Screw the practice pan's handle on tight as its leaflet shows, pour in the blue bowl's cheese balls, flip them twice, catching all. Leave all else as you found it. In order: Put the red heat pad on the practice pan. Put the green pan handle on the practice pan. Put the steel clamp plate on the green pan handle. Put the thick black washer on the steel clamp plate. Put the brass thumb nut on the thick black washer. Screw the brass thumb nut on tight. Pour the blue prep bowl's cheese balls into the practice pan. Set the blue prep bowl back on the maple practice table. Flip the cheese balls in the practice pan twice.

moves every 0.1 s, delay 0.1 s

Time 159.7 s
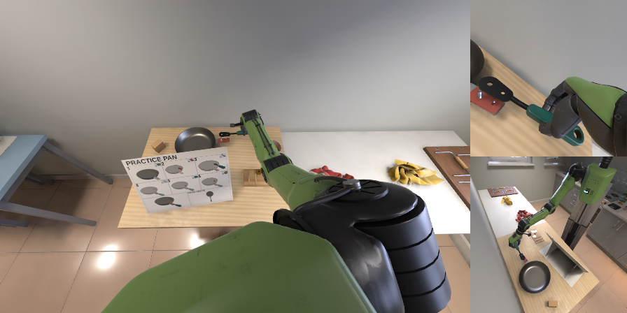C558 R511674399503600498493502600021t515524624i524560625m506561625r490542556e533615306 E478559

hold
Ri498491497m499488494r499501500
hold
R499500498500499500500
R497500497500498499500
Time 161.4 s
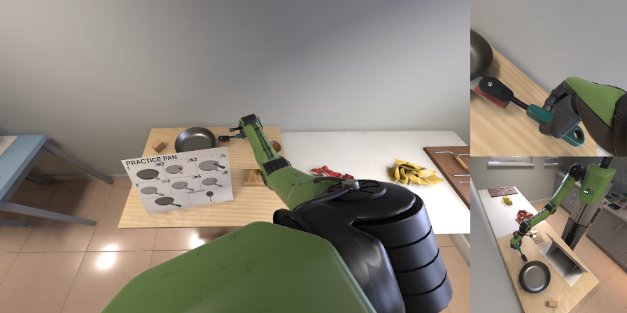C558 R509678397504600499489502599021t515524624i523560625m506561625r489543556e532616304 E478559

hold
hold
hold
R500501500
R500502500
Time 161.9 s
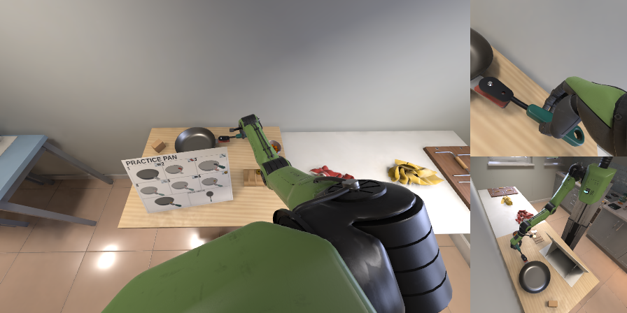C558 R509679397504600499489502599021t515524624i523560625m506561625r489543556e532616304 E478559

R500503500
R500503499
R500505499
R501505499
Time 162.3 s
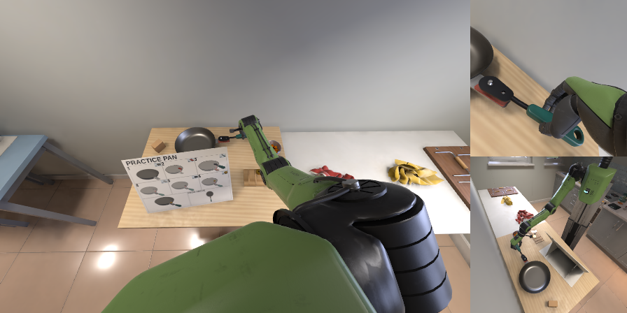C558 R509680397504600499489502599021t515524624i523560625m506560625r489543556e532616304 E478559

R500504500
R500503500
R500502500
hold
